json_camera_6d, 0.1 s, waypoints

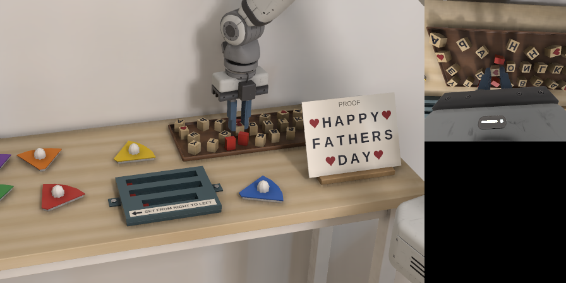R 57 -39 1483, -2 86 51, 92 -18 34, 19. Base. Camera 743, 1 -87 -50
{"arm": {"position": [0.057, -0.039, 1.483], "rotation": [-0.381, -0.475, 0.793, 0.924, -0.181, 0.335], "gripper": 0.019}, "base": [0.000, 0.000, 0.000]}

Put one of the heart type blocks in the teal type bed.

{"arm": {"position": [0.057, -0.058, 1.471], "rotation": [-0.395, -0.471, 0.789, 0.919, -0.188, 0.348], "gripper": 0.000}, "base": [0.000, 0.000, 0.000]}
